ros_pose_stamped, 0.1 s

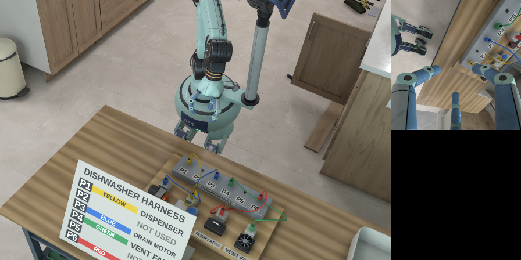R 314 160 247, 17 0 -99, 99 -2 17, 70, tips 0 -42 147, 38 22 147, -38 22 147. Base. Camera 1378 558 1333, -64 -26 -72, -46 89 9
pose: {position: {x: 0.3144, y: 0.1599, z: 0.2469}, orientation: {x: 0.710, y: 0.698, z: 0.061, w: 0.061}}
gripper: {position: 0.0703}
thumb: {thumb_x: 0.0000, thumb_y: -0.0417, thumb_z: 0.1471}
index: {index_x: 0.0380, index_y: 0.0217, index_z: 0.1473}
middle: {middle_x: -0.0380, middle_y: 0.0220, middle_z: 0.1471}
base: {forward: 0.0000, left: 0.0000, turn_left: 0.000}

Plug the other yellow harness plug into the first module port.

pose: {position: {x: 0.3030, y: 0.1598, z: 0.2642}, orientation: {x: 0.715, y: 0.698, z: 0.020, w: 0.026}}
gripper: {position: 0.1389}
thumb: {thumb_x: 0.0000, thumb_y: -0.0789, thumb_z: 0.1473}
index: {index_x: 0.0697, index_y: 0.0398, index_z: 0.1468}
middle: {middle_x: -0.0696, middle_y: 0.0400, middle_z: 0.1466}
